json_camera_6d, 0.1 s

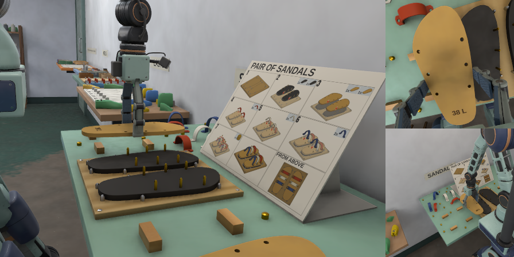R -158 -7 863, -5 97 24, 41 24 -88, 103. Base. Camera 283, 5 -97 -23
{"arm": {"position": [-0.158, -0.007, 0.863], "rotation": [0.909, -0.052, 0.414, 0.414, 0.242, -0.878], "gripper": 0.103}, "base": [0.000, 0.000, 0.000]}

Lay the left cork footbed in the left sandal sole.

{"arm": {"position": [-0.136, 0.007, 0.819], "rotation": [0.909, -0.051, 0.413, 0.413, 0.234, -0.880], "gripper": 0.103}, "base": [0.000, 0.000, 0.000]}
